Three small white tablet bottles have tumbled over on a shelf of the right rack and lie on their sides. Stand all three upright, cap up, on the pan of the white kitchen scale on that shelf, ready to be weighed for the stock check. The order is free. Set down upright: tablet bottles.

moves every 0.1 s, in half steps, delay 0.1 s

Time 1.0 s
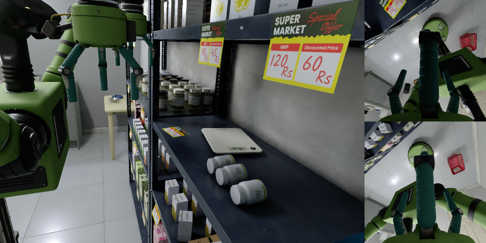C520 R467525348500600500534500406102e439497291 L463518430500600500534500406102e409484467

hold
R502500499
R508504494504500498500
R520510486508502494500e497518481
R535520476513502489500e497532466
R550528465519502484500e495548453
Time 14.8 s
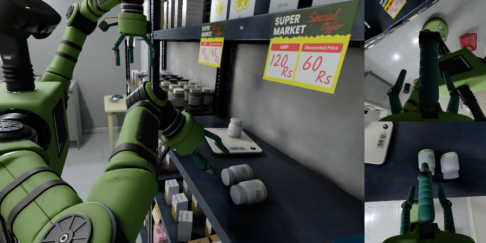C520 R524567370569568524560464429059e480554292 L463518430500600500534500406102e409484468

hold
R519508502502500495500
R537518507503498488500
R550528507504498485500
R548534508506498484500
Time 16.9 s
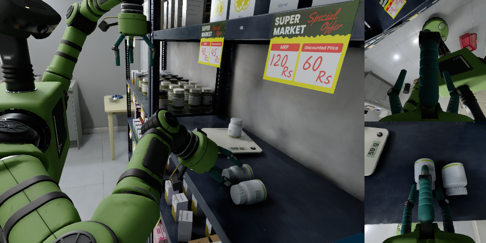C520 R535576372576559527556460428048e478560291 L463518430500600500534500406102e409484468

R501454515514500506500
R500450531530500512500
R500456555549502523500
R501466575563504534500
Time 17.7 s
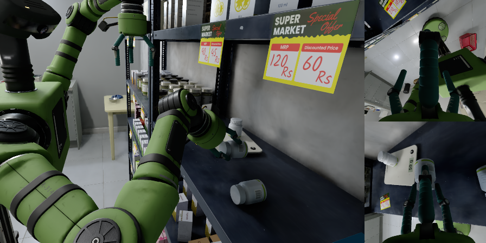C520 R536565390560560554556517419048e483560297 L463518429500600500534500406102e409484467

R499494594552518570500
R499496594545520574500
R500496591538524577500
R500496591530528579500
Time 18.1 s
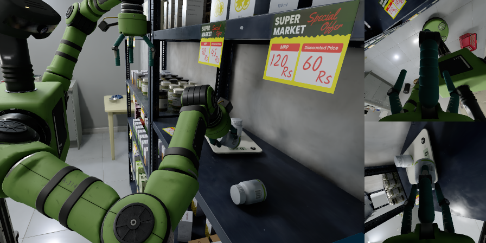C520 R536564406540562567531560426048e490563310 L463518429500600500534500406102e409484467

R499494589523534580500
R499494589517538581500
R500494587510542580500
R502494586505544578500
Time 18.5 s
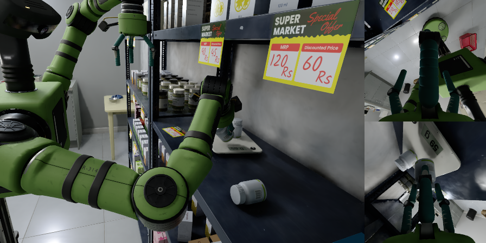C520 R536563423520569570477573435048e496561331 L463518430500600500534500406102e409484467

R503494583499550576500
R503496583496552573500
R503498579492554566500
R505502573489552559500
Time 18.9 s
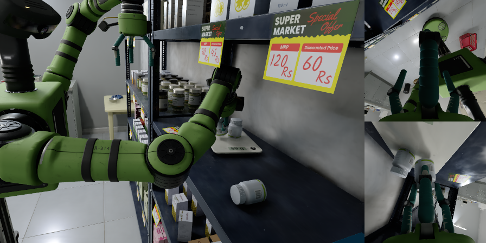C520 R536563436508575565436554446048e497555346 L463518430500600500534500406102e409484467

R505506564489544546500
R507510555492534533500
R507518537495520518500
R507520519
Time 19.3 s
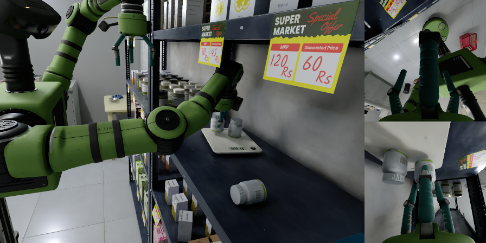C520 R537564447503581559413531462048e494546364 L463518430500600500534500406102e409484467

R507520505
R504516500
R502510499
hold
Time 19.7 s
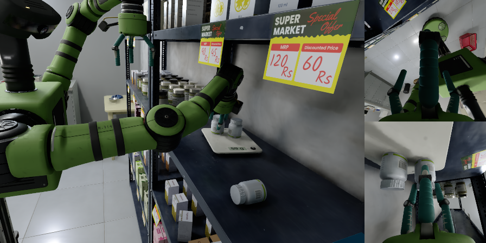C520 R538567449503581559412529464048e493546367 L463518429500600500534500406102e409484467

hold
hold
hold
hold
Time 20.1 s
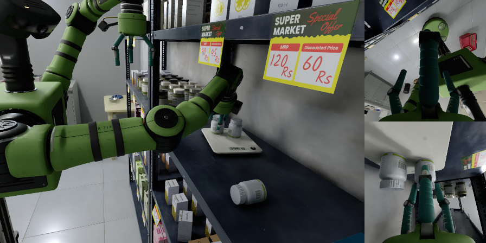C520 R538567449503581559412530464048e493547367 L462518430500600500534500406102e409484468

R502504499498500501511
hold
hold
hold
